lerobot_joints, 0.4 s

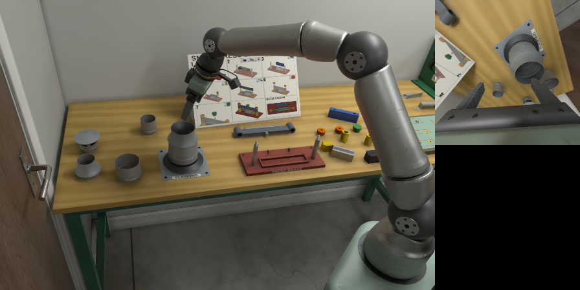R joints 5 30 8 77 2 55 -18, 685 26 177, 29 10 -95, -33 94 0, 96. Torso joints 358. Base. Camera 85 750 777, 45 -65 -62, -80 -60 5
{"j1.pos": 5.0, "j2.pos": 30.5, "j3.pos": 8.2, "j4.pos": 77.1, "j5.pos": 1.5, "j6.pos": 55.4, "j7.pos": -18.4, "grip.pos": 87, "t1.pos": 357.9, "forward.pos": 0.0, "left.pos": 0.0, "turn_left.pos": 0.0}

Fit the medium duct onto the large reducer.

{"j1.pos": -7.2, "j2.pos": 40.8, "j3.pos": 4.7, "j4.pos": 59.9, "j5.pos": -2.7, "j6.pos": 64.9, "j7.pos": -0.7, "grip.pos": 87, "t1.pos": 357.8, "forward.pos": 0.0, "left.pos": 0.0, "turn_left.pos": 0.0}
